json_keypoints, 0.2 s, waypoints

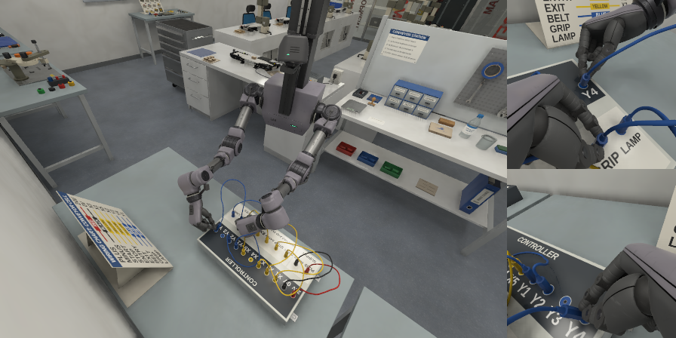R 725 -46 76, -23 65 -73, 97 14 -18, 0, tips 13 44 123, 21 50 125, 5 44 71, -11 40 63, -27 38 57. L 638 44 78, -50 -46 -74, -80 57 19, 0, tips 13 -35 124, 21 -55 125, 5 -45 63, -12 -43 56, -28 -40 51. Base. Camera 1154 304 936, -67 -29 -68, -45 89 6
{"right": {"points": [752.3, -123.6, 162.7, 715.4, -47.0, 77.4, 734.8, -44.2, 73.9], "thumb": [12.8, 44.0, 123.4], "index": [20.6, 49.9, 125.2], "middle": [5.0, 43.8, 71.3], "ring": [-11.4, 40.1, 63.2], "little": [-27.2, 37.9, 57.3]}, "left": {"points": [698.1, 99.5, 165.8, 630.1, 50.2, 79.5, 646.4, 38.6, 75.7], "thumb": [12.6, -34.6, 124.4], "index": [21.1, -55.3, 125.5], "middle": [5.0, -44.6, 63.2], "ring": [-11.7, -42.6, 56.2], "little": [-27.8, -40.2, 51.0]}, "base": [0.0, 0.0, 0.000]}

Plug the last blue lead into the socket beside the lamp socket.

{"right": {"points": [752.0, -123.6, 162.4, 715.1, -46.9, 77.2, 734.6, -44.1, 73.7], "thumb": [16.6, 58.1, 117.4], "index": [19.2, 34.1, 118.1], "middle": [5.0, 43.8, 66.6], "ring": [-11.4, 40.6, 58.4], "little": [-27.2, 37.9, 54.5]}, "left": {"points": [698.0, 99.5, 165.8, 630.2, 50.0, 79.5, 646.2, 38.7, 75.7], "thumb": [16.4, -52.5, 118.4], "index": [19.2, -39.6, 118.5], "middle": [5.0, -44.6, 63.1], "ring": [-11.6, -42.8, 56.8], "little": [-27.5, -40.4, 51.9]}, "base": [0.0, -0.5, 0.000]}
